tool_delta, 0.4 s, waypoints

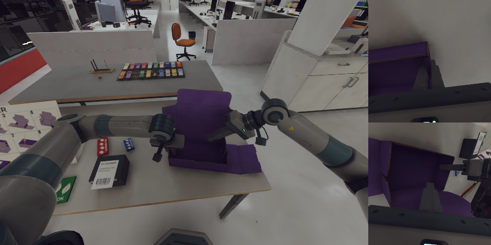R 115 467 377, -67 72 17, -73 -68 2, 0. L -60 563 367, 3 96 27, -99 0 13, 9. Base. Head 7 44. Camera 1383, 0 70 71, 100 0 0

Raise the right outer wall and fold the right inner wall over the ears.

R520411414512492492500 L500501500500500500495 B500500500
